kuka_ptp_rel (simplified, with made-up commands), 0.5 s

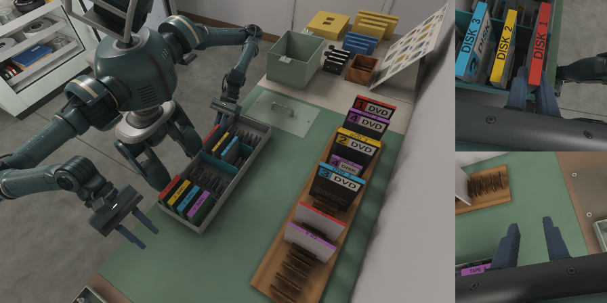R joints 98 88 -77 116 -102 68 30, 482 -418 294, 71 0 -71, 0 -100 0, 31. L joints 61 59 -76 134 -94 48 -20, 317 56 111, 3 -71 -70, -100 -4 0, 12. Torso joints 410. Base. Camera 795 -466 892, -39 47 -79, 82 57 -7

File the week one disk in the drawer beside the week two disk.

R: PTP_REL {A1 0.02, A2 -0.08, A3 0.02, A4 0.02, A5 -0.05, A6 0.08, A7 0.08}
L: PTP_REL {A1 -3.11, A2 -0.38, A3 -1.78, A4 -1.65, A5 -2.93, A6 -2.29, A7 -1.92}
L: GRIP(0.2)
